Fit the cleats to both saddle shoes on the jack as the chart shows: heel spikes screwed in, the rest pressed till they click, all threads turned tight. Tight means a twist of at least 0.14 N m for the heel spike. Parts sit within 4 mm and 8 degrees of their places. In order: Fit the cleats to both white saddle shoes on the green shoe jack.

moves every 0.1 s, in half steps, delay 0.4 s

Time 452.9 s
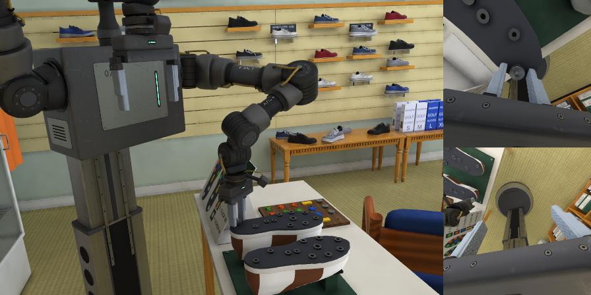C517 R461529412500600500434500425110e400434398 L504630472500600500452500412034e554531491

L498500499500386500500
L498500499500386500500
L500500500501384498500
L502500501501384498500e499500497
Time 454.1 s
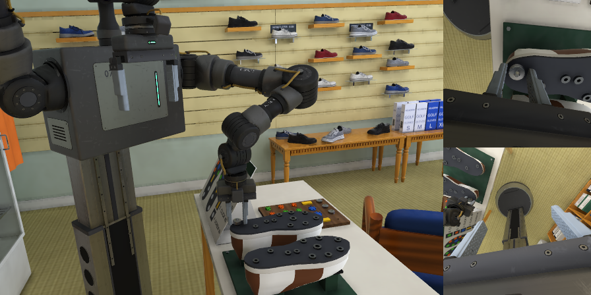C517 R461529412500600500434500425110e400434398 L504630472500600500597500525034e554533492

L500500500501386498500
L500500500500386500500
L499500502500386500500
L499500502500384500500e498500499
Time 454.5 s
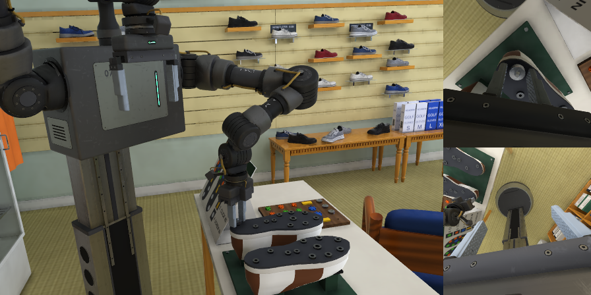C517 R461529412500600500434500425110e400434398 L504630472500600500548500588034e554534493

L499500502500384500500
L498498499500386500500
L498500499500386500500
L500500500501386498500e499502497
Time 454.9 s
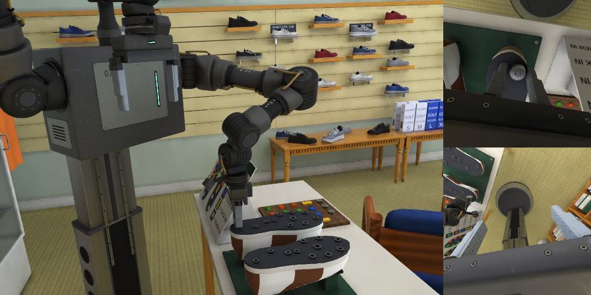C517 R461529412500600500434500425110e400434398 L504630472500600500470500595034e554535493

L500500500501402498500
L500500500500444500500
hold
L500500500500498500500
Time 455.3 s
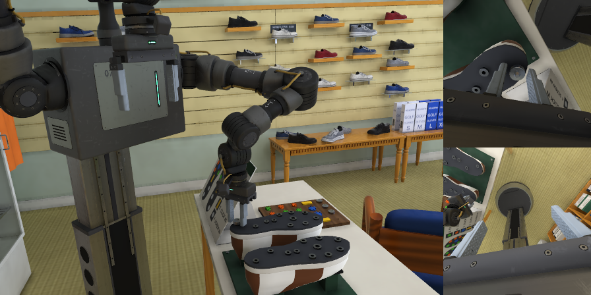C517 R461529412500600500434500425110e400434398 L504630472500600500410500543034e554535493

L500498500500500500466
hold
hold
hold
